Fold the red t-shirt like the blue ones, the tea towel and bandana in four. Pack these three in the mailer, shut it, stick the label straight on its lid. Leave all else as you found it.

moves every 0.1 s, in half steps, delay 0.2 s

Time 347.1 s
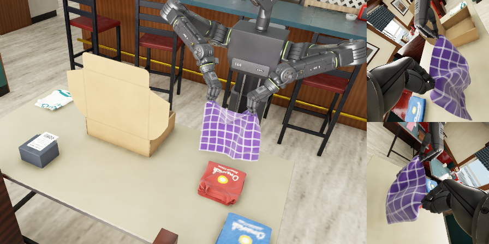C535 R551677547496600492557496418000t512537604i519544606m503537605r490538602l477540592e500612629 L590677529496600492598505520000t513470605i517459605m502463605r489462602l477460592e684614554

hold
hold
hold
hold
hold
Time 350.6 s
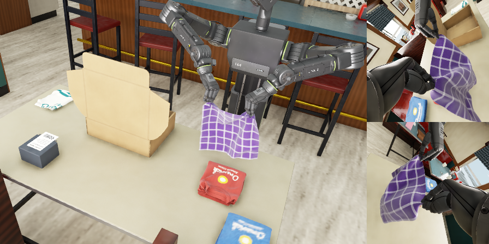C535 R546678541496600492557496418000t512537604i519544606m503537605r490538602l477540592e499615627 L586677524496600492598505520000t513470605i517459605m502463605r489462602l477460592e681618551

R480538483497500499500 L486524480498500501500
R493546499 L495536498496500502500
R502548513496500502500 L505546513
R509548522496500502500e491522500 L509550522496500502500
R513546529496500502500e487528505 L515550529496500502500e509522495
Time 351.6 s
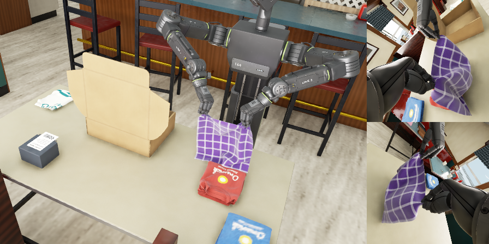C535 R544693543495599489557494418000t512537604i520544606m503537605r490538602l477540592e496625626 L585691525495599489598507520000t513470605i517459605m502463605r489462602l477460592e679624548

R522534547498500501500 L519534546496500502500
R519536546 L519536546
R518538545498500501500 L521536545
R518538545 L520538544
R520540544 L520540544
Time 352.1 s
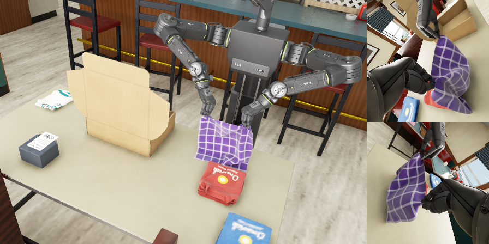C535 R548700552494599488557493418000t512537604i520544606m503537605r490538602l477540592e492630629 L589698534494599487598508520000t513470605i517459605m502463605r489462602l477460592e684630548

R520540544 L517540543
R519540542 L517540543
R518538540 L516540541
R518540540 L517542543
R516540541 L518542540
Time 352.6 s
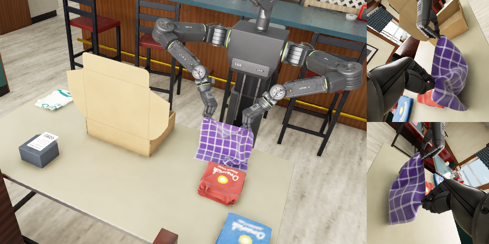C535 R552708560494599487557493418000t512537604i520544606m503537605r490538602l477540592e490637632 L593706542494599487598508520000t513470605i517459605m502463605r489462602l477460592e688637548

R518542540 L518542540
R518540540 L516542541
R516538537 L515540537
R515534533 L515536533e501526502
R511526526 L511526526e501520502
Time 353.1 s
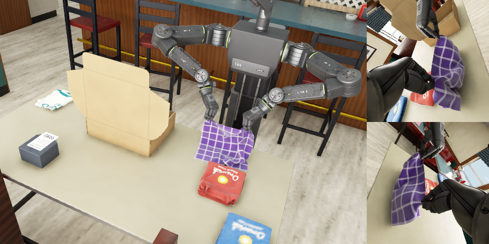C535 R555717568494599487557493418000t512537604i520544606m503537605r490538602l477540592e489645634 L596715550494599487598508520000t513470605i517459605m502463605r489462602l477460592e690645549

R507518519 L509518518e503512501
R504510512
hold
R502500504
hold
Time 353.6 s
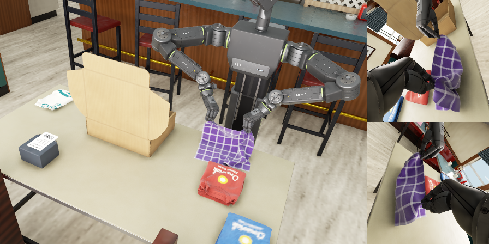C535 R557721572494599487557493418000t512537604i520544606m503537605r490538602l477540592e488651635 L598720554494599487598508520000t513470605i517459605m502463605r489462602l477460592e691649549

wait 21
R498500505 L498500505
R496500509 L496498511
R490498516 L492498520
R485498523 L488496529
R481496532 L485496537
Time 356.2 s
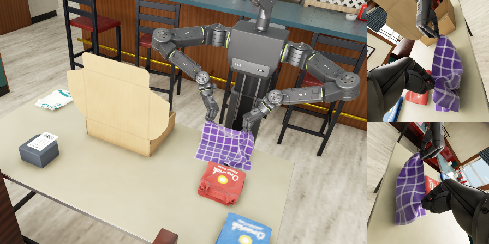C535 R556721573494599487557493418000t512537604i520544606m503537605r490538602l477540592e488651637 L597720555494599488598508520000t513470605i517459605m502463605r489462602l477460592e690649549

R479498538 L482494543
R475496540 L482494548
R475496540e490492550 L479494547
R473496540e489486553 L480494548
R475498540 L479494547
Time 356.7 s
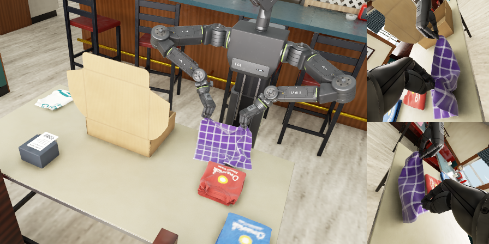C535 R552721579494599487557493418000t512537604i520544606m503537605r490538602l477540592e485650646 L593719563494599488598508520000t513470605i517459605m502463605r489462602l477460592e685652547

R476498537 L481494546
R479498533 L484494539
R484498526e499506541 L489496530
R491498518e497508533 L493498522
R496498511 L496498513
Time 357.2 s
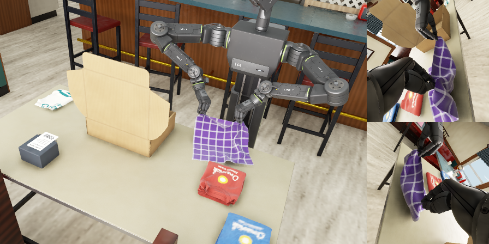C535 R547721586494599487557493418000t512537604i520544606m503537605r490538602l477540592e484649654 L590718571494599488598508520000t513470605i517459605m502463605r489462602l477460592e679655545

hold
hold
hold
L503500501
hold
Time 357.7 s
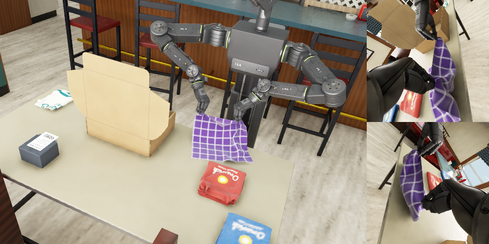C535 R546720587494599487557493418000t512537604i520544606m503537605r490538602l477540592e484650659 L589718573494599488598508520000t513470605i517459605m502463605r489462602l477460592e677656544

hold
L504500500
hold
hold
hold
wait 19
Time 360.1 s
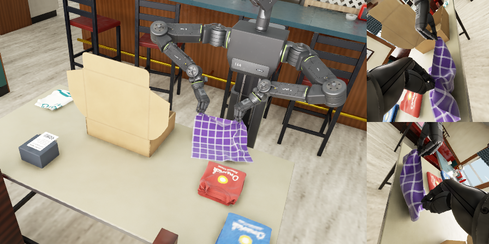C535 R546720587494599487557493418000t512537604i520544606m503537605r490538602l477540592e484650659 L589718573494599488598508520000t513470605i517459605m502463605r489462602l477460592e677656544

hold
R504500498500498500500 L504502503
R504502495498496501500 L505508504498498501500
R506504490498494501500 L510516506498496501500e499512503
R505508484499490503500 L513524507498492501500
R506512477499486503500 L517532507498490501500
R508516471499482503500 L519538506499488503500
R508520467499482503500 L520542503499488503500
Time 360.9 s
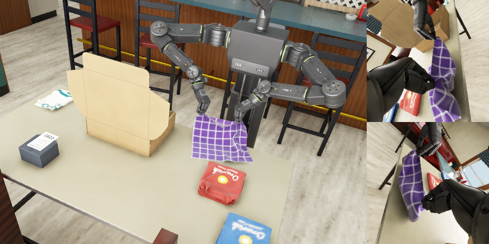C535 R547721586494599487559493420000t512537604i520544606m503537605r490538602l477540592e484650656 L590720573494599487597509521000t513470605i517459605m502463605r489462602l477460592e677658545

R506522463497482504500 L515542499499490503500
R503524462497484504500 L512540492499492503500
R502526463499486503500 L509536487498492501500
R501530466499488503500 L505534479498492501500
R501530466499488503500 L502530477498492501500
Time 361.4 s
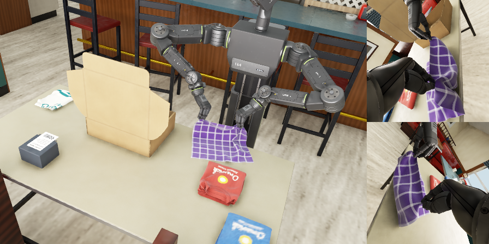C535 R548725579494599485569493428000t512537604i520544606m503537605r490538602l477540592e485649647 L593728573494599486595510528000t514470605i517459605m502463605r489462602l477460592e680665547

R499532467499490503500 L499528471499494503500e501504502
R498530465499490503500 L498526470499494503500e501504502
R498532465499490503500 L497526468499494503500
R498530465499490503500 L497524468498494501500
R498528465499490503500 L497524468498494501500
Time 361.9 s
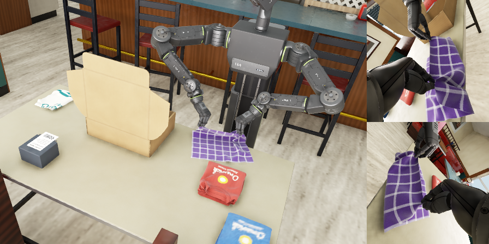C535 R547732571494599485575495434000t512537604i520544606m503537605r490538602l477540592e488649635 L593735567493599485594512533000t514470605i517459605m502463605r489462602l477460592e681668548

R497526463497490504500 L499522467
R499526462497492504500 L499520467497496504500
R498526461497492504500 L500520464
R498524461497492504500 L499518462496496502500
R498522461497492504500 L499518462496496502500
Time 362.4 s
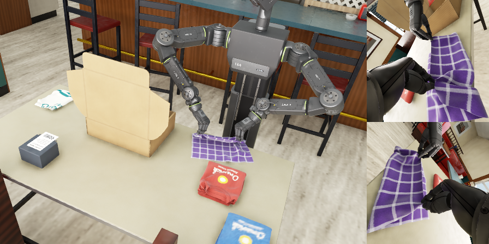C535 R547738564493598483579495439000t512538604i520544606m503537605r490538602l477540592e491649627 L592739561493598484593512536000t514470605i517459605m502463605r489462602l477460592e681669548

R497522459497494504500 L498516461
R495522460497494504500 L498516461496496502500e496498497
R495520460497494504500 L498516461
R497518459496494502500 L498516461
R497516459498494501500 L497516459498498501500
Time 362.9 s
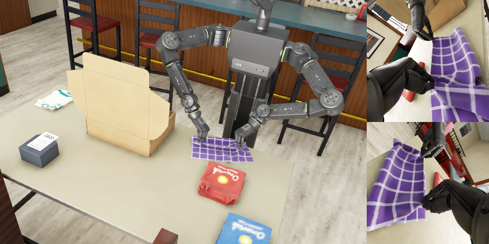C535 R546743556492598482582496443000t512538604i520544606m503537605r490538602l477540592e497647617 L592743553492598482591514538000t514470605i517459605m502463605r489462602l477460592e682670549

R498516456498494501500i496483493e550492443 L499516458
R497514459501494502500e542500454 L498514461499496503500
R498512465 L500512464
R499508476501496502500 L500508473
R498504483 L500504482
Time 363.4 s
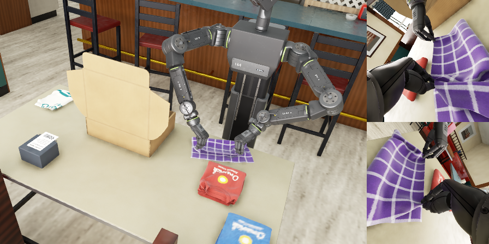C535 R545746547492598480585496447000t512537604i520544606m503537605r490538602l477540592e506645606 L591747545492598481591515539000t514470605i517459605m502463605r489462602l477460592e680670549

hold
hold
hold
hold
hold
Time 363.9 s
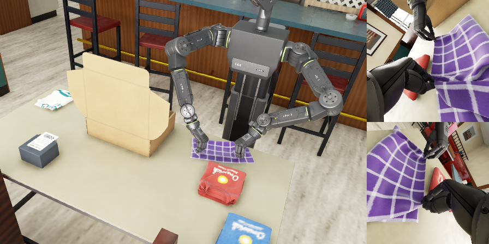C535 R545748543492598481586497448000t512537604i520543606m503537605r490538602l477540592e509646603 L591748541491598481590516540000t514470605i517459605m502463605r489462602l477460592e680670549

hold
L499498503
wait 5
R497500504500498500500t503520491i496486494m501496498r500501500e498504501 L504500503501504497500t502478491i498514494m502504497r500499500l500499500
R496502505502496499500t502506496i498497498m499507500r499510501l498508501e498506501 L506502504503510496500t500490496i500502499m500495500r499491502l497491502
R494504505503494501500t501486500i499512500m499522501r498525502l498521501e498506501 L511502504503514496500t499508500i500484501m499478502r499477502l497481502
R494504505503492501500t501473501i499523500m499530502r499527500l500527500e503506501 L511502504504516495500t498518500i500475501m499474501r499475501l499476501
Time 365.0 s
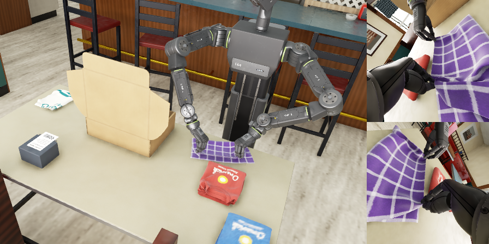C535 R545748543492598481586497448000t512537604i520544606m503537605r490538602l477540592e509646603 L591748541492598481590516540000t514470605i518459605m503463605r489462602l477460592e680670548

R491502505503492501500t502470501i498520499m500521501r500518499e504506495 L511502504503516496500t499523500i499476499m500474500r500479499l502478498
R492502506503492501500t500481500i498516499m501513499r502508498l502511499e502504499 L511502504504516495500t500516500m501486498r501489498l503488498
R492504506503494501500t500493500i499506499r501505499l501505499e504504495 L511502504504516495500t500506500r501494499l502493498
R494504505503494501500i500502500e504504498 L513504503504516495500i500498500
R493504504503492501500t500501500e504504498 L511504504504516494500
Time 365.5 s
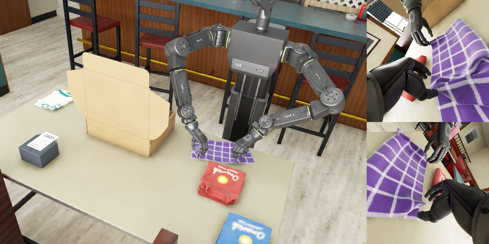C535 R543749544493598482588498453043t513510604i517567605m503565606r489565602l476568592e509648604 L593749541493598484595512529044t513489604i518433605m503433606r489434602l476432592e681666547

R496502505503492501500t500501500e502508499 L511504504502514495500
R497502504 L506502504503510496500
R497500504
hold
hold
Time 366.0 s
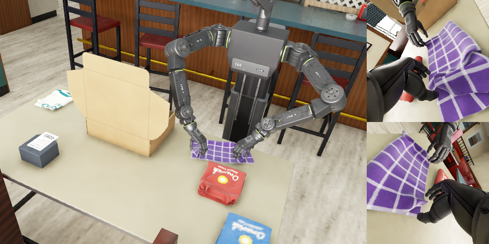C535 R542750544493598484590499457044t513511604i518568606m503567605r489568602l477570592e509648603 L595750542494599487598508520044t513489605i518432605m503432605r489432602l477430591e680662546

hold
R501492502 L501492502
R501482502 L503482501
R499466503 L503464501
R496450505500502500500e489466510 L504450500
R488434508501508497500e481454521 L507436501502502499500
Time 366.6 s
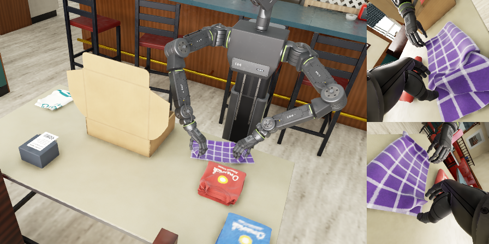C535 R542749544493598484590499457044t513511604i518568606m503567605r489568602l477570592e509648604 L595749542494599488598508520044t513489605i518432605m503432605r489432602l477430591e680662546

R482426514501514497500e475446531 L511430499505504497500
R473424523500522496500e465448545 L515430499509508495500e503418496
R465430533502528495500e456456558 L520436499512510494500e500416500
R456438542501530493500e450464570 L525446501512510494500e501422502
R451448550501530493500e450474577 L528456502512508494500e497428504
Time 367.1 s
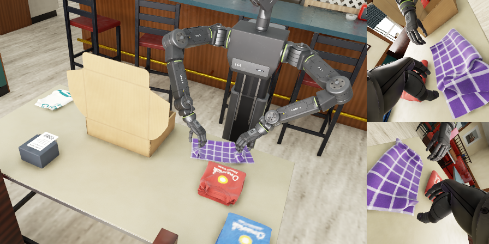C535 R539737546493599484588499452044t513511604i518568606m503567605r489568602l477570592e504638609 L597737541495599489598507518044t513489605i518432605m503432605r489432602l477430591e682650545

R451460550502526495500e454484577 L528466502511508495500e493434504
R455470548502522495500e458494573 L527476500511506495500e488442504
R465480538501518497500e469498558 L522484500
R475486526501512497500 L515492499505502497500
R486492516 L510496502
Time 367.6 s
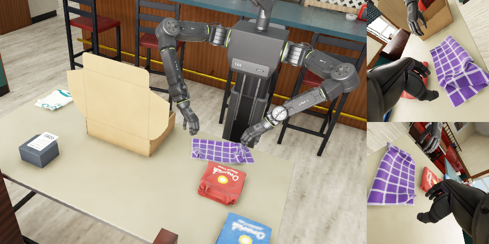C535 R530727555494599486577496436044t513511604i518568606m503567605r489568602l477570592e495633624 L602729541498600498599502513044t513489605i518432605m503432605r489432602l477430591e683637546

hold
hold
hold
hold
L500502504t500498500r500503500l500503500
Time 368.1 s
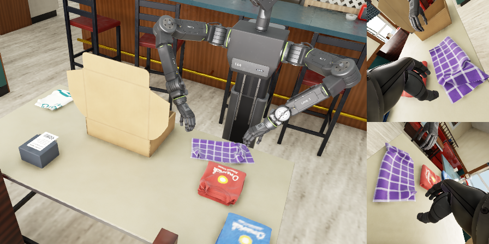C535 R527725558495599487573495432044t513511604i518568606m503567605r489568602l477570592e492632629 L604728541499600500599501512044t513489605i518432605m503432605r489432602l477430591e682633546

L497506508498502501500t500492499i500504500m500502500e506522499
L495516516500504504500t500497500i500502500e515540499
L493524522499506507500t500495500i500503500e521558501
L491534527499508512500t500502500m500502500e526568502
L492540529499510512500e524574503
L490546530500510513500e519574506
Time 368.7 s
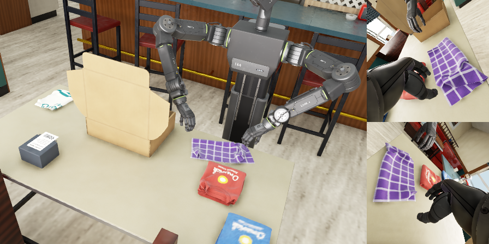C535 R527725558495599487573495432044t513511604i518568606m503567605r489568602l477570592e492632629 L603730543497600500600503510037t513484605i518435605m503434605r489434603l477433591e684638546

L489548528498510514500e510572506
L489550523499510516500e505566506
L492552520498510514500
L493554517499508512500
L493554513
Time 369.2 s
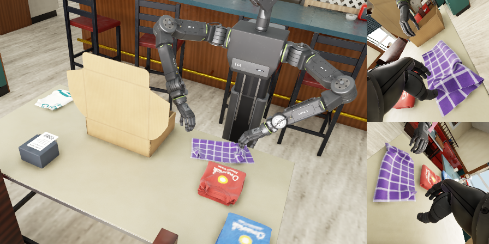C535 R527725558495599487573495432044t513511604i518568606m503567605r489568602l477570592e492632629 L600740548488599500599512503038t513486604i518435605m503435605r489435603l477433591e687652548

L494550510
L493544508
L496534506
L498524505
L500514504
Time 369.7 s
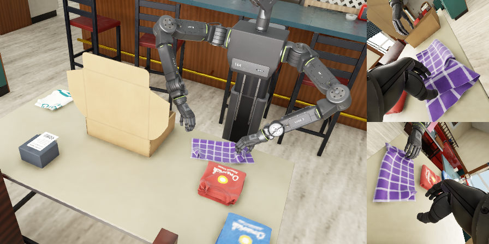C535 R527725558495599487573495432044t513511604i518568606m503567605r489568602l477570592e492632629 L599751550485599500599515500038t513486604i518435605m503435605r489435602l477433591e686665549

L501506502
hold
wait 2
Lt500498500i500503500m500502500r500503500l500504500
Lt500495500i500505500m500505500r500506500l500507500
Li500505500
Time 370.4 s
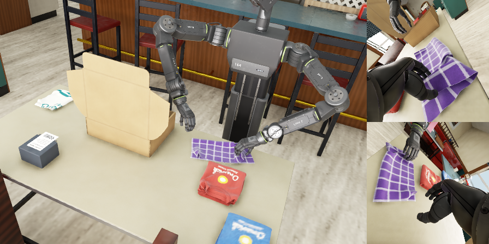C535 R527725558495599487573495432044t513511604i518568606m503567605r489568602l477570592e492632629 L598753550484599500599516500038t513486604i518435605m503435605r489435603l477433591e686666549

Lt500496500i500505500m500505500r500506500l500506500
Lt500496500i500505500m500505500r500506500l500505500
Lt500496500i500505500m500505500r500506500l500505500
Lt500496500i500505500m500505500r500506500l500505500
Lt500496500i500505500m500505500r500506500l500505500
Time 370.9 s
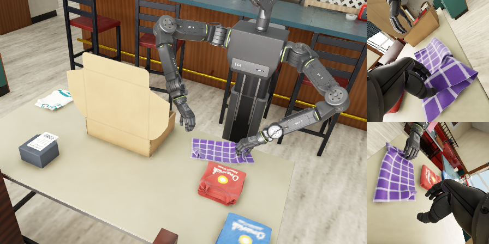C535 R527725558495599487573495432044t513511604i518568606m503567605r489568602l477570592e492632629 L598753550484599500599516500025t513480604i518443605m503442605r489443603l477442591e686666549

Lt500496500i500505500m500505500r500506500l500505500
Lt500496500i500506500m500505500r500506499l500504500
Lt500496500i500506500m500505500r500506499l500504500
Lt500495500i500506500m500505500r500506500l500504500
Lt500495500i500506500m500505500r500505500l500504500
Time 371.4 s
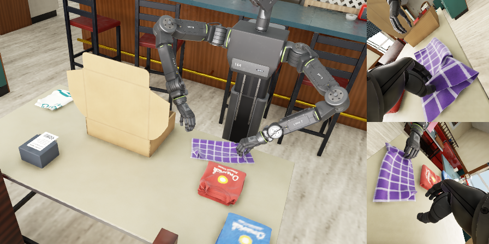C535 R527725558495599487573495432044t513511604i518568606m503567605r489568602l477570592e492632629 L598753550484599500599516500010t513474604i518452606m503451605r489453602l477450591e686666549

Lt500495500i500506499m500505500r500505500l500505500
Lt500495500i500507498m500505500r500506500l500505500
Lt500495500m500505500l501505500
Lt500494500m500506500l501505500
Lt500492500
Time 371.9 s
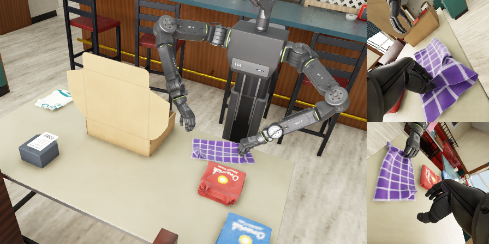C535 R527725558495599487573495432044t513511604i518568606m503567605r489568602l477570592e492632629 L598753550484599500599516500000t513470605i518457605m503457606r489460603l476456592e686666549

Lt500492498i499503499m500502499
Lt502481494i498509497m501506497
Lt503472488i498515493m501509495
Lt503471487i498516492
hold
